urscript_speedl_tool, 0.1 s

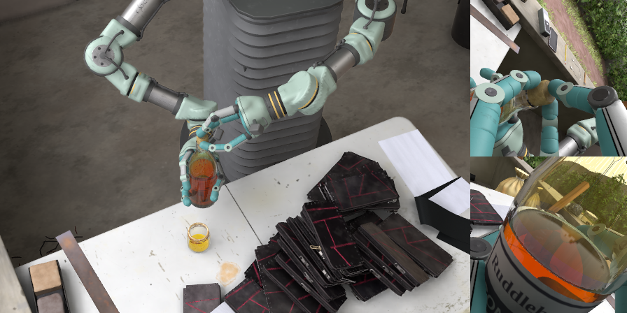R -44 1359 945, -3 -1 -100, -100 0 3, 58, tips 0 -39 153, 29 20 147, -30 20 148. L -29 1202 988, -91 34 -24, -33 -94 -6, 15, tips 0 8 145, 18 -8 149, -17 -8 148. Camera 1491, 3 79 61, 100 -3 0

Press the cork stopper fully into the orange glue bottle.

speedl(in_tool([0.000, 0.000, 0.000, 0.00, 0.00, 0.00]), a=5) # right
rq_move(178) # right
set_thumb([0.000, 0.000, 0.000]) # right
set_index([0.000, 0.000, 0.000]) # right
set_middle([0.000, 0.000, 0.000]) # right
speedl(in_tool([0.000, 0.000, 0.000, 0.00, 0.00, 0.00]), a=5) # left
rq_move(255) # left
set_thumb([0.000, 0.000, 0.000]) # left
set_index([0.000, 0.000, 0.000]) # left
set_middle([0.000, 0.000, 0.000]) # left
